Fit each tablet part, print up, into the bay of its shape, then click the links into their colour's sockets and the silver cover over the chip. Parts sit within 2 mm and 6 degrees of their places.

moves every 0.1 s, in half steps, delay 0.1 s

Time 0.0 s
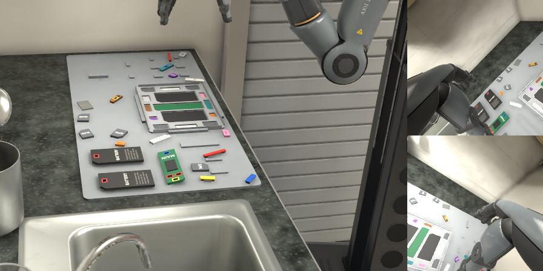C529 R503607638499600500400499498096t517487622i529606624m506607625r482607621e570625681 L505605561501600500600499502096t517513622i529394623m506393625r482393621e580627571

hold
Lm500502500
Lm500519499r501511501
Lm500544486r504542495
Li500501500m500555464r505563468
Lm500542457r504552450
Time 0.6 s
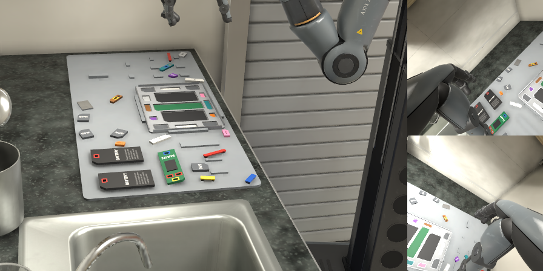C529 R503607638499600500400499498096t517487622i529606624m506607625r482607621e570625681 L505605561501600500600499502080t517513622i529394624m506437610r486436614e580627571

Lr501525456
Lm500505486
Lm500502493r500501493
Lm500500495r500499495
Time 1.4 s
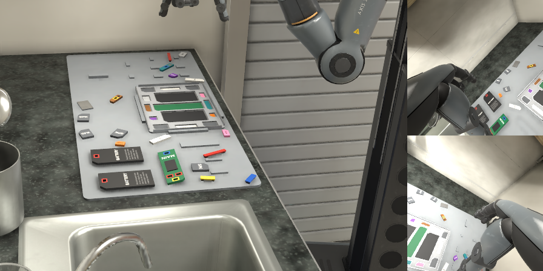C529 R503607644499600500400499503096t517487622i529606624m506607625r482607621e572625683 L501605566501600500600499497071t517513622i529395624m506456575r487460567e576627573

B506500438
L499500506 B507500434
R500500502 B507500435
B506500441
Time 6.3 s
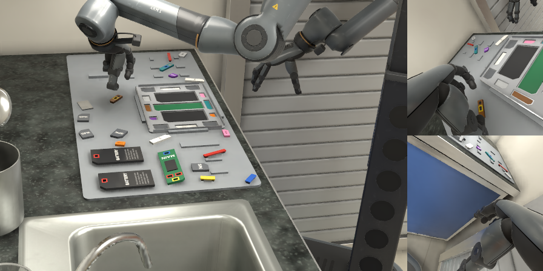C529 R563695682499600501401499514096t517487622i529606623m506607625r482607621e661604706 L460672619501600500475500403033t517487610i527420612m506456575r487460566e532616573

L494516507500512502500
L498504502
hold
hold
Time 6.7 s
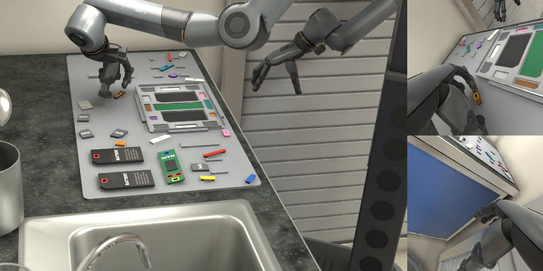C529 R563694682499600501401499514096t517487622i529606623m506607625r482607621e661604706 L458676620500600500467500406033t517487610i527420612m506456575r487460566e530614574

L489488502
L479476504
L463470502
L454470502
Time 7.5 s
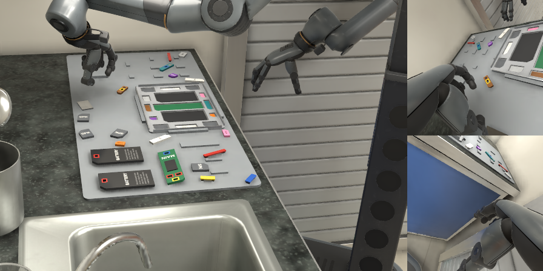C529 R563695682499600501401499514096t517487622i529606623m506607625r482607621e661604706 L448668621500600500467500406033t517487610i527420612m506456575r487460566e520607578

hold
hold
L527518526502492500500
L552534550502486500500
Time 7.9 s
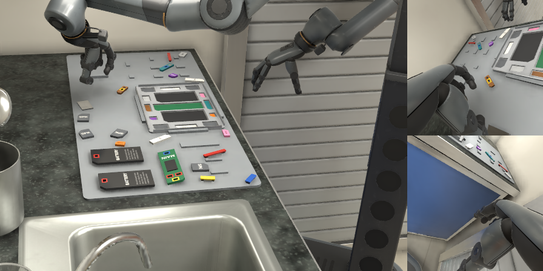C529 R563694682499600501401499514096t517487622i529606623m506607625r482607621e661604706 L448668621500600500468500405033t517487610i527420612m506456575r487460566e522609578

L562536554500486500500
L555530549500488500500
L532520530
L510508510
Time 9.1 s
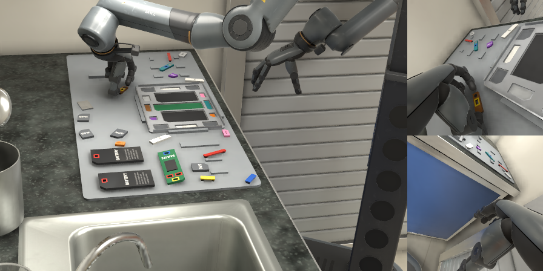C529 R563695682499600501401499514096t517487622i529606623m506607625r482607621e661604706 L461681633500600500478500402024t517482607i526426609m506456575r487460566e532617580

Lt500497500i500505500
Lt500498500i500505500
Lt500501500i500501500
Lt501498499i500503499m500500498r500500498
L500496498t501497498i500503498m500500497r500500497
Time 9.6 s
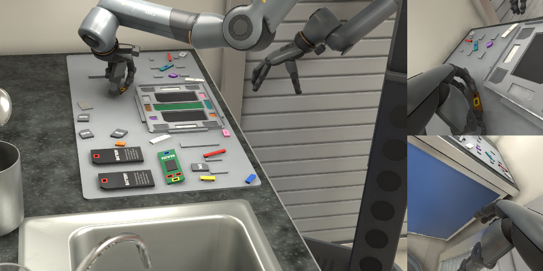C529 R563694682499600501401499514096t517487622i529606623m506607625r482607621e661604706 L461680633500600500478500402020t517480608i526430609m506456575r487460566e532617580

L501490496500498500500t501495498i500505498m500500497
L509482486500490502500t500495499m500500497r500500497
L523476470502480502500t500496499m500500497r500500497
L542474448503464503500m500500497
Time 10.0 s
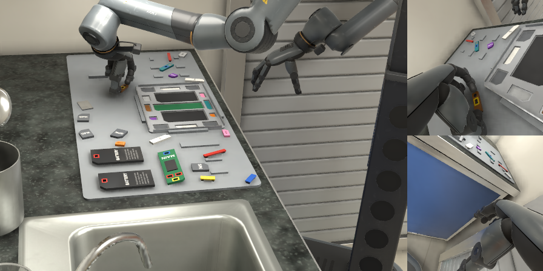C529 R563695682499600501401499514096t517487622i529606623m506607625r482607621e661604706 L462678631499600500483500401020t517479608i526429609m506456571r487460563e538620576

L555476428505450503500m500500497r500500497e620538457
L560490421508444502500
L555506424506446501500m500500497r500499497
L541516443504460501500
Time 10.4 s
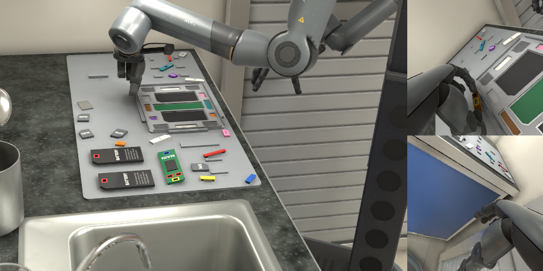C529 R563694682499600501401499514096t517487622i529606623m506607625r482607621e661604706 L472674618497600503515504401020t517479608i526429609m506456568r487460560e558626569

L526520465504474501500m500500497r500499498e556502486
L512514484502488500500
L503506495
Lm500499499r500499499
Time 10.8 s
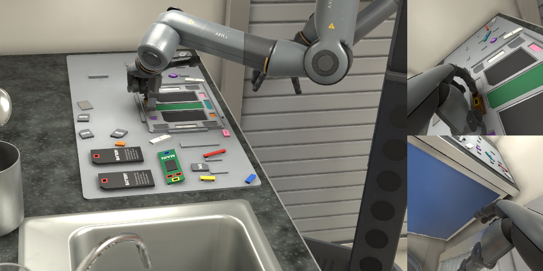C529 R563694682499600501401499514096t517487622i529606623m506607625r482607621e661604706 L478677609495600505536507407020t517479608i526429609m506456564r487458557e572627566

hold
hold
L500506502500500502500
L500512502499498504500
L502512500
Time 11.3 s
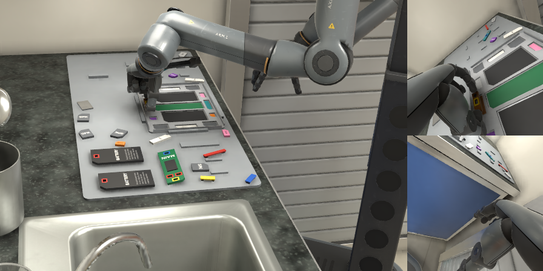C529 R563694682499600501401499514096t517487622i529606623m506607625r482607621e661604706 L478678609494600505536507407020t517479608i526429609m506455564r486458556e573627567

L502508500
L502504498
L505502497500500498500
L503500497496500491500
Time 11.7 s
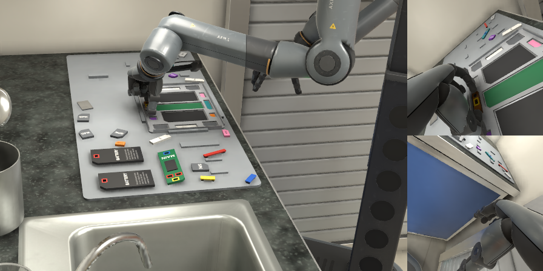C529 R563694682499600501401499514096t517487622i529606623m506607625r482607621e661604706 L479679609493600505537507407020t517479608i526429609m506455564r486458556e574627567

L498502500491500484500
L498502502494500489500
hold
hold
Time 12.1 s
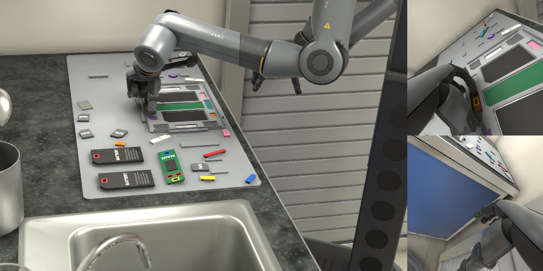C529 R563695682499600501401499514096t517487622i529606623m506607625r482607621e661604706 L479680609501600501537500407020t517479608i526429609m506455564r486458556e570627567

hold
Lt501497499i500504499
L498502502t500499500i500501500
Lt500501500i500499500
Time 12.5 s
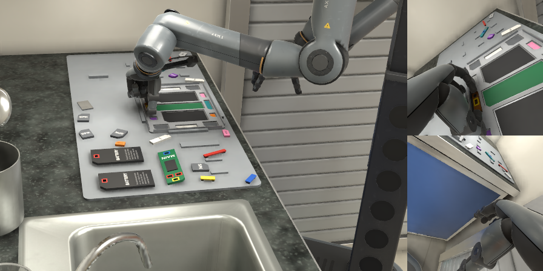C529 R563694682499600501401499514096t517487622i529606623m506607625r482607621e661604706 L479680609501600501537501407020t517479608i526429609m506455564r486458556e570627567

Lt500502500i500498500
L500494500t500503500i500497500
L501488496t500506500i501494500m500501504r500501503
L498480481t500510507i501489506m500501507r500501505
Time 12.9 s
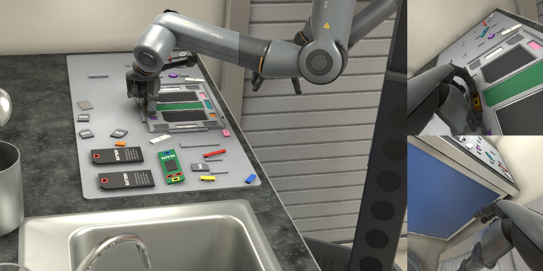C529 R563694682499600501401499514096t517487622i529606623m506607625r482607621e661604706 L479679609501600501537501407024t517481608i526427609m506455564r486458556e570627566

L492474461t500513513i501488512m500502507r500501505
L487474430500502500500m500500506r500501506
L482474404i500495506m500500505r500501505
L478472387500502500500r500501504e483484457
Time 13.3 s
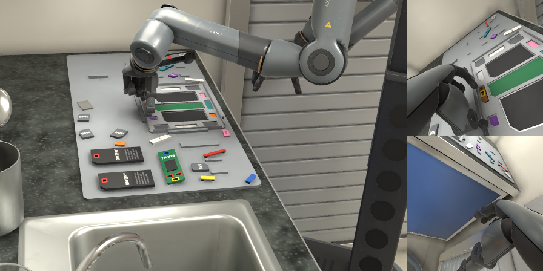C529 R563695682499600501401499514096t517487622i529606623m506607625r482607621e661604706 L477674598501600501536501407043t517495620i527414621m506457572r487459563e568624559

L475474378498502500500e479480456
L476484376498502500500r500500501e473478455
L477496378500502500500r500500501e470476459
L478504387500502500500e469476465
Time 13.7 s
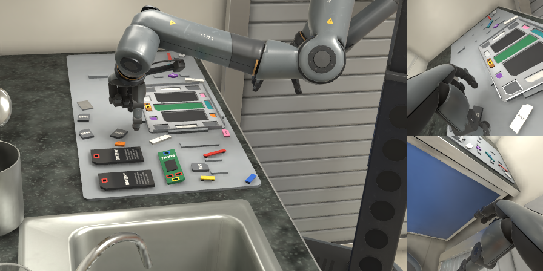C529 R563695682499600501401499514096t517487622i529606623m506607625r482607621e661604706 L472670571501600500535500406044t517495621i527412622m506457575r487460566e563620550

L481508400
L485514427498502500500
L491518455
L496512479
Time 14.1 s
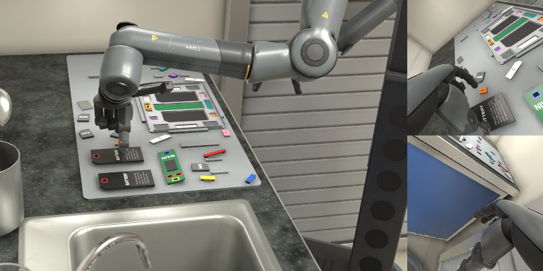C529 R563694682499600501401499514096t517487622i529606623m506607625r482607621e661604706 L468672552501600501533500406044t517495621i527412622m506457575r487460567e557616545

hold
hold
hold
L500522500t500498497i500503496
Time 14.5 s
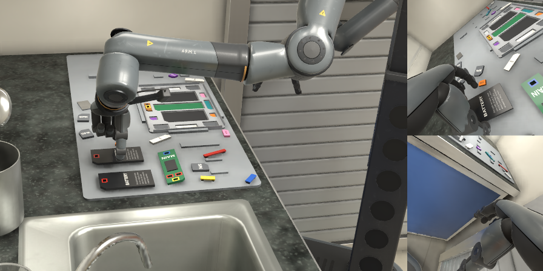C529 R563694682499600501401499514096t517487622i529606623m506607625r482607621e661604706 L468673550501600500534500406044t517495621i527412622m506457575r487460567e557616545

L498540498t500495493i500505493
L498532498i500505493
L498512500500500502500t500495493i500504493
Lt500495493i500505493
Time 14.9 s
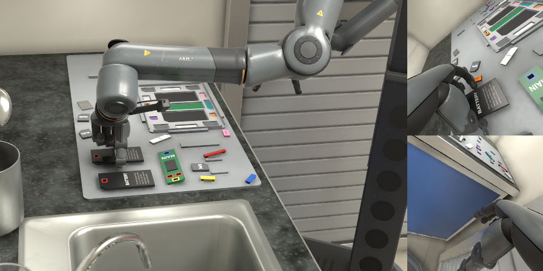C529 R563694682499600501401499514096t517487622i529606623m506607625r482607621e661604706 L467679550501600500533500406037t517490614i527418615m506457575r487460567e556616546

Lt500495494i499505495
L500500500t500495496i499505498
Lt500497499i500500499
Li500503499
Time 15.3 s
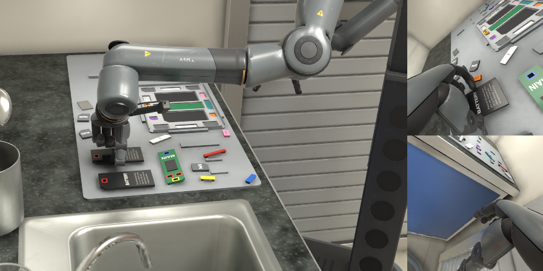C529 R563694682499600501401499514096t517487622i529606623m506607625r482607621e661604706 L467679550500600500533500406030t517486608i527421610m506457575r487460567e556616546

L500500500t501495500i500507498m500500497r500500497
L500496500t501493500i499510498
L502490500m500500497r500500497
L510480512500500498500t501492499m500500497r500500497
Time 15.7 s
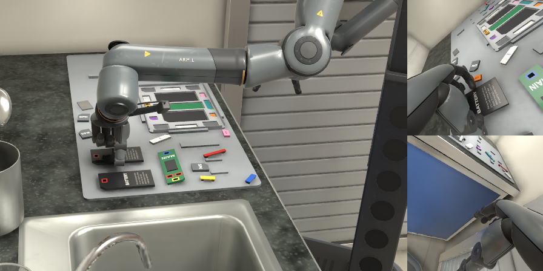C529 R563695682499600501401499514096t517487622i529606623m506607625r482607621e661604706 L467679550500600500533500406030t517486609i527422609m506457572r487460564e556616546

L518474529501500496500t501491498i499508498m500500497r500500497
L532476550499500494500m500500497r500500497
L543482567500500492500
L552492579501500488500m500500497r500500497
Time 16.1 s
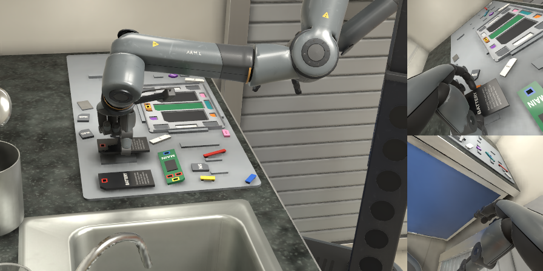C529 R563694682499600501401499514096t517487622i529606623m506607625r482607621e661604706 L473674558504600500534498406030t516486609i527422609m506457569r487460561e563618547

L555498586501500488500
L555500588503500488500e543518530
L557500586503500488500m500500497r500499499
L557500586501500488500
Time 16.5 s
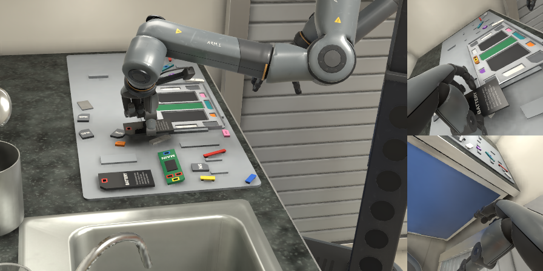C529 R563694682499600501401499514096t517487622i529606623m506607625r482607621e661604706 L485673577512599500534496406030t516486609i527422610m506456566r487460558e573622553

L555500586501500488500
L552506581503500488500t502491498m500499499r500499499
L546512569503500488500
L532516550502500492500
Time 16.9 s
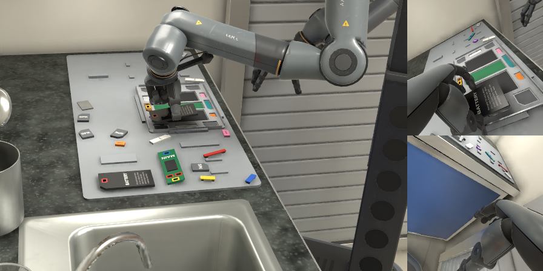C529 R563694682499600501401499514096t517487622i529606623m506607625r482607621e661604706 L497674595521598501533494406030t516486609i527422610m506456563r487458557e579624558

L519518533501500496500
L509512516
hold
hold
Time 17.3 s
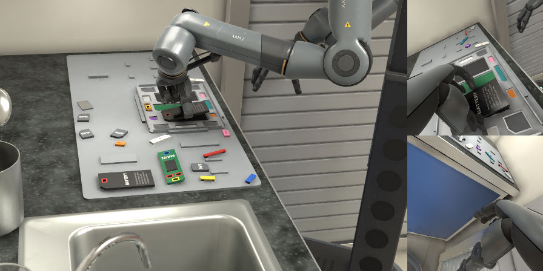C529 R563694682499600501401499514096t517487622i529606623m506607625r482607621e661604706 L501677601523597501533493406031t517486609i527422610m506456563r487458557e581624559

L502500500496500509500e517502508
L504500501494500519500
L504500501493500521500
L503502503493498521500
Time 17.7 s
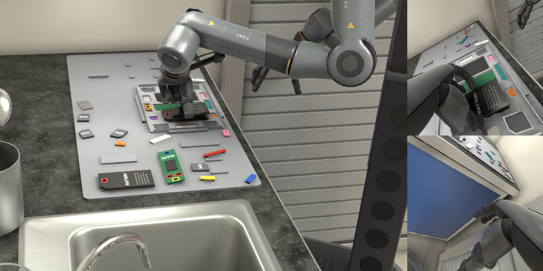C529 R563695682499600501401499514096t517487622i529606623m506607625r482607621e661604706 L501677601517599499534493406031t517486609i527422610m506456563r487458557e584624560

L502506502495498513500
L500510500
L498508500
L498506500
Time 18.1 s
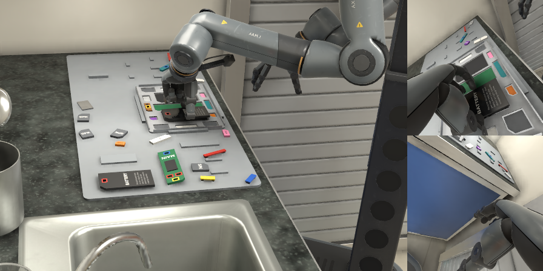C529 R563694682499600501401499514096t517487622i529606623m506607625r482607621e661604706 L501679601507600496535493407031t517486609i527422610m506456563r487458557e589623561

L498504502
L495502503
L498502502503500505500
L500502500507500508500
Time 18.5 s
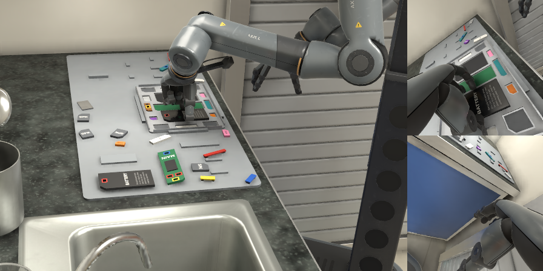C529 R563694682499600501401499514096t517487622i529606623m506607625r482607621e661604706 L501679601507600496535493407031t516486609i527422609m506456563r487458557e588624561

L500502500505500505500
hold
L500500500
hold
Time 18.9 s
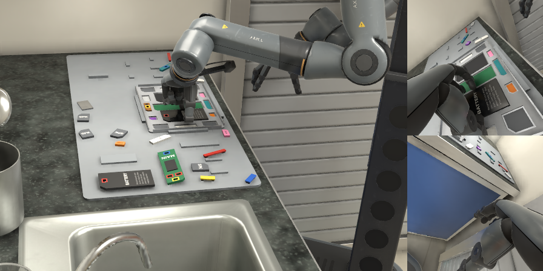C529 R563694682499600501401499514096t517487622i529606623m506607625r482607621e661604706 L500679601503600499535498406031t516486609i527422609m506456563r487458557e590623561

hold
Lt502494499i500505498r500499500
L502502500t501499500i500501500r500499500
Lt500501501i500499501r500501500
Lt500502502i500498503r500501500
L500496500t499503504i500497504
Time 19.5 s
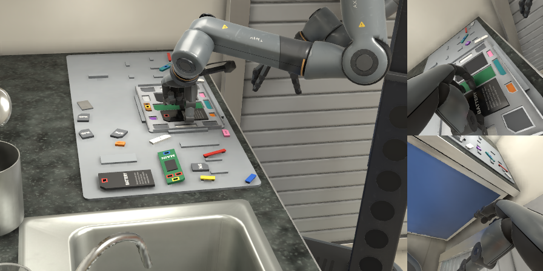C529 R563694682499600501401499514096t517487622i529606623m506607625r482607621e661604706 L501679601503600499535498406032t517487610i527422610m506456563r487458557e590623561

L500490502500502500500t499503505i500497505
L496482518500506500500t500505508i500495509m500501503r500500502
L491474539500512500500t500505506i500495507m500500506r500501505
L485472568502522500500t501504504i500495505m500500506r500502506
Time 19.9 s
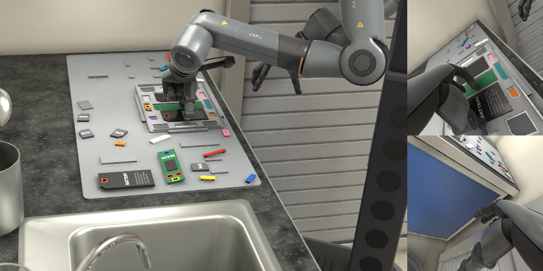C529 R563694682499600501401499514096t517487622i529606623m506607625r482607621e661604706 L500676605503600499531498405040t516493618i527415620m506456566r487459559e587624561

L481472594502532500500m500500506r500501506e436514523
L478474612502536500500m500500506r500500505e419516534
L476476622502538500500e409512540
L473484623502540502500m500500503r500500502e403506549
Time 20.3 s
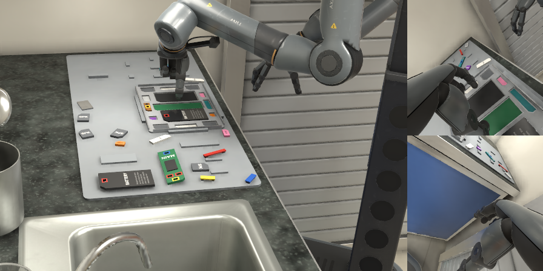C529 R563694682499600501401499514096t517487622i529606623m506607625r482607621e661604706 L495670629503600499505499400043t517494620i527413621m506456574r487460566e571627567

L473494623502540502500e401498552
L475498624502540502500e390486544
L476500622502540502500e394476553
L478506612502536500500e403468559
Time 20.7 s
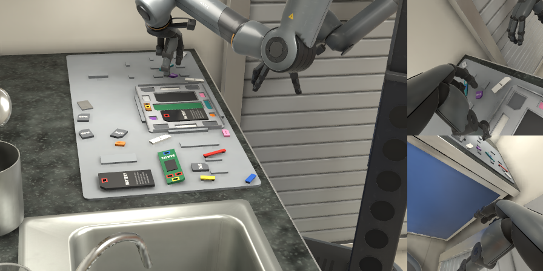C529 R563694682499600501401499514096t517487622i529606623m506607625r482607621e661604706 L489670655501600499474499404043t517494619i527413621m506456575r487460566e547624579

L482514601504532501500e414464557
L486520573503522503500e434466541
L490520545502514502500e456472525
L496512520e477486511
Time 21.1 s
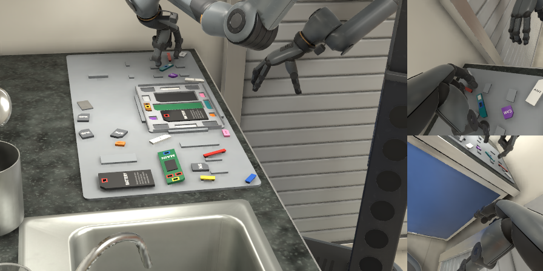C529 R563695682499600501401499514096t517487622i529606623m506607625r482607621e661604706 L486674672500600499456499410043t517494619i527413621m506456575r487460566e532616588

L499504504502502500500
hold
hold
L500522500t500498497i500503496
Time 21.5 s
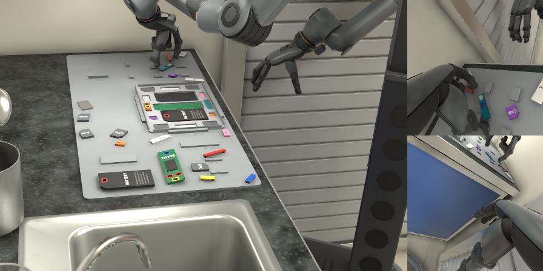C529 R563694682499600501401499514096t517487622i529606623m506607625r482607621e661604706 L486674673500600500455500411043t517494619i527413621m506456575r487460566e531616589

L500540500t501495493i500505493e498498502
L500530500i500505493e491494496
L498512500t500495493i500504493e491494494
R500500500 Lt500495494i500505494e497498495
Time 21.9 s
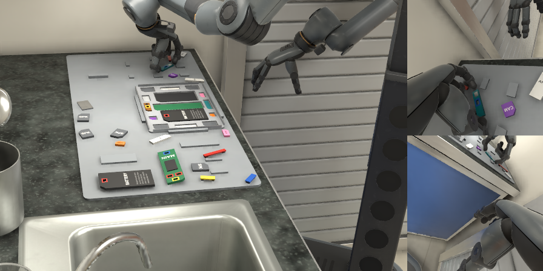C529 R563694682499600501401499514096t517487622i529606623m506607625r482607621e661604706 L486680673500600500455500410035t518489612i527418613m506456575r487460566e529615589

Lt500495496i500505496
Lt500495498i500505498
Lt500495499i500504499
Lt500495500
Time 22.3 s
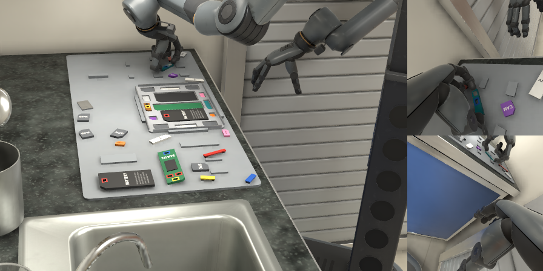C529 R563695682499600501401499514096t517487622i529606623m506607625r482607621e661604706 L486680673500600500455500410028t517484608i527424609m506456575r487460566e529615588

Lt500497499
L500496500t501495499i500505499m500500497r500500498
L502490498500498500500r500500497
L507480485500494500500m500500497
